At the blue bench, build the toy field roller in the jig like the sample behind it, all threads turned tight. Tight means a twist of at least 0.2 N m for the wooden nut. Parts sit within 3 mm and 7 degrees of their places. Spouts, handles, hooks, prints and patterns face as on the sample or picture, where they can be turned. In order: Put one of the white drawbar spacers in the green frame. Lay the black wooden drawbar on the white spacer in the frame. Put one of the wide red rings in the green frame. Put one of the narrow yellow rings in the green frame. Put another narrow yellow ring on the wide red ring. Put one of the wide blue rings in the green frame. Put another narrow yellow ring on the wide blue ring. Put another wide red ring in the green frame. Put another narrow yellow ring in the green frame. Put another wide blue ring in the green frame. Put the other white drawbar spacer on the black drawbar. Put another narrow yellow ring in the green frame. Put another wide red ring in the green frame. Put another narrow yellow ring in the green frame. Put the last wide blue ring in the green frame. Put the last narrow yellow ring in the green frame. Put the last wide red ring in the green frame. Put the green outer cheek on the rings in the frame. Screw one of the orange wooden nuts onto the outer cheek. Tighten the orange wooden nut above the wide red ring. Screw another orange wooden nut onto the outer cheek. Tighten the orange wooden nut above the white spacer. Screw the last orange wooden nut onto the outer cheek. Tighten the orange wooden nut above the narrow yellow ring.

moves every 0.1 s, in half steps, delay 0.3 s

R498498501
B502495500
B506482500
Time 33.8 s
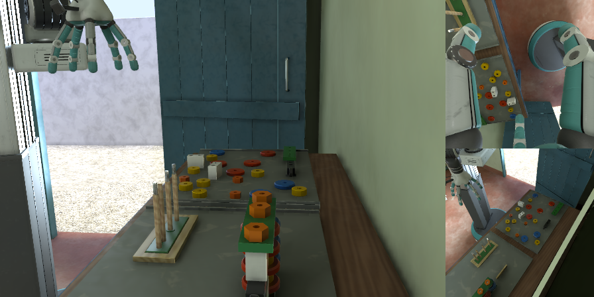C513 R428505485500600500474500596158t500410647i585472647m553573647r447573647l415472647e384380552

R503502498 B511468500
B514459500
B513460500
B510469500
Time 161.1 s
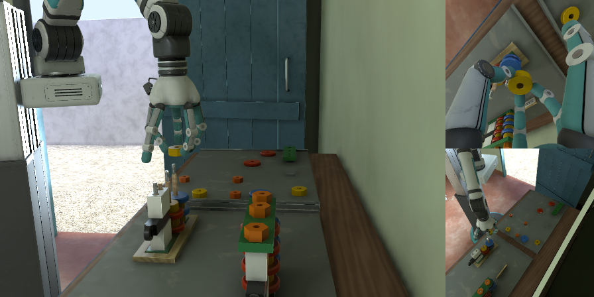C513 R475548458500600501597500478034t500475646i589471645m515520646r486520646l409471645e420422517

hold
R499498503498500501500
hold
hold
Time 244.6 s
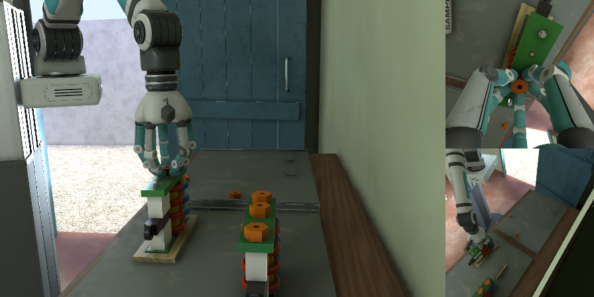C513 R472554440500600500424500565025t500481646i519494646m512516647r487517646l481493647e421432506

R498498504500498500500r500501500
R498496504500494500500t500499499i501500499m500501499r500501499l499500499
R498494501500488500500t500499500i501500500m501501500r499501500l499500500
R498496501500462500500t500497500i503499500m502503500r498502500l497499500
R498496501500424500500
R498498501500404500500r499501500
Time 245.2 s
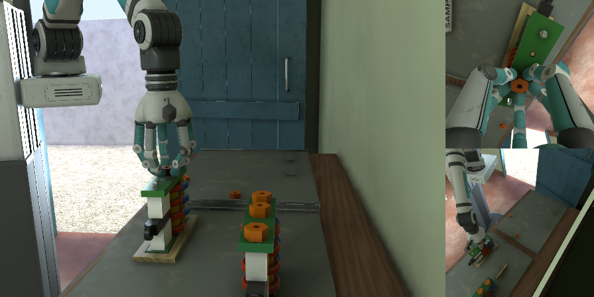C513 R472553440500600500422500562027t500479646i520494646m513517646r487518646l480493646e421432506

R498498501499398498500t500499500l498500500
R498498501499398498500t500499500i501499500r500501500
R498498501500398500500t500498500i501499500
R498498501500396500500
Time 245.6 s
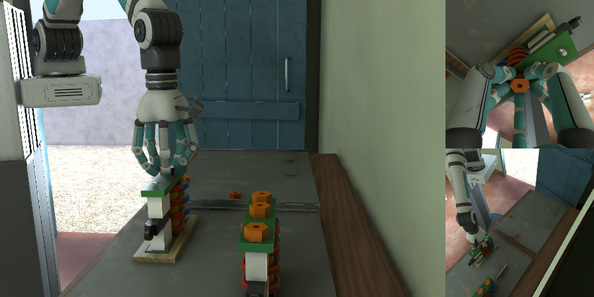C513 R472553440500600500400500509033t500476646i523493646m514520647r485520646l477492646e421432506

R499498503500396500500
R498498501500398500500i501500500
R498498501500398500500
R497498502500398500500
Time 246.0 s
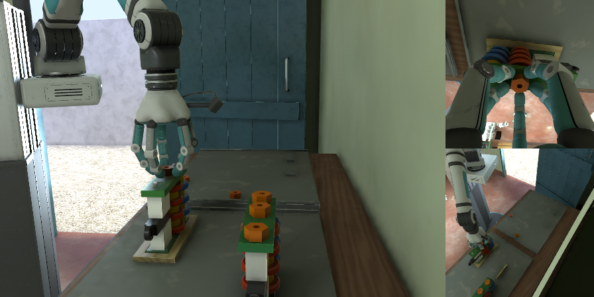C513 R472553440500600500424500435035t500474646i523492646m515520647r485520646l476492646e421432506

R498498504500398500500
R498496501500398500500
R500496500500396500500
R498498501500396500500
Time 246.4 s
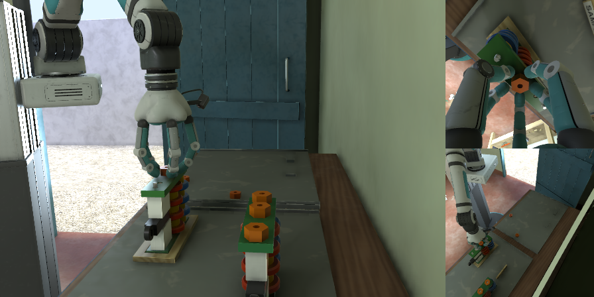C513 R472553440500600500492500400035t500474646i524492646m515520647r485520646l476492646e421432506

R498500504500398500500
R498498501500398500500
R498498501500398500500
R498498501500398500500
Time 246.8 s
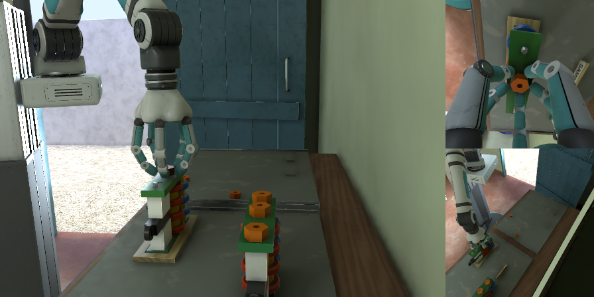C513 R472553440500600500572500431035t500474646i524492646m515520647r485520646l476492646e421432506

R499498503500396500500
R499498503500396500500
R498498501500398500500
R498498501500398500500
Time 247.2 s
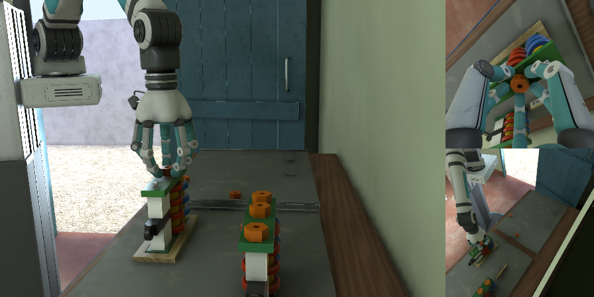C513 R472553440500600500600500503035t500474646i524492646m515520647r485520646l476492646e421432506

R497498502500398500500
R497498502500398500500
R498498501499396498500
R499498503499396498500
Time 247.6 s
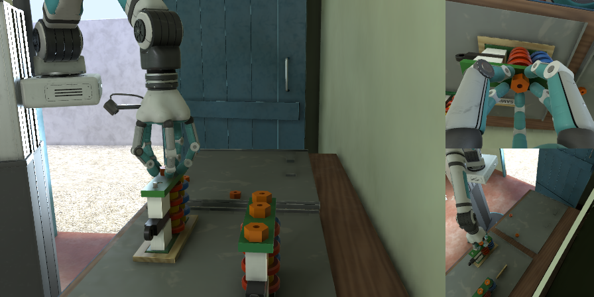C513 R472553440500600500568500573035t500474646i524492646m515520647r485520646l476492646e421432506

R498498501500398500500
R498496501500398500500
R498498501500410500500
R498498501500450500500
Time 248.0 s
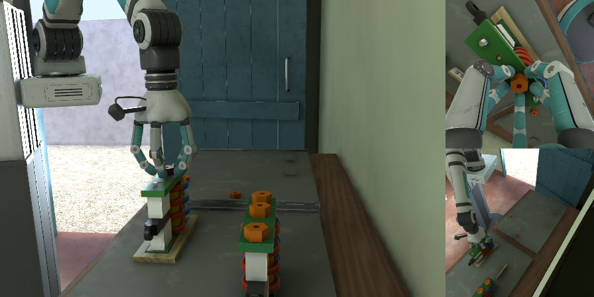C513 R472553440500600500496500600035t500474646i524492646m515520647r485520646l476492646e421432506

hold
hold
R499500503m500499500
Rt500503500i497501500m497497500r502497500l503501500
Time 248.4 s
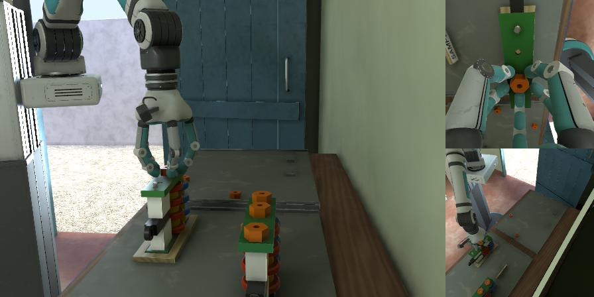C513 R472553440500600500455500590035t500474646i524492646m515520647r485520646l476492646e421432506

Rt500504500m497496500l504502500
Ri496501500m497496500r503497500l504502500
R497500502500508500500t500504500i496501500m497496499r503496500l504502500
R498500501500520500500t500504500i496501500m500499499l505501500
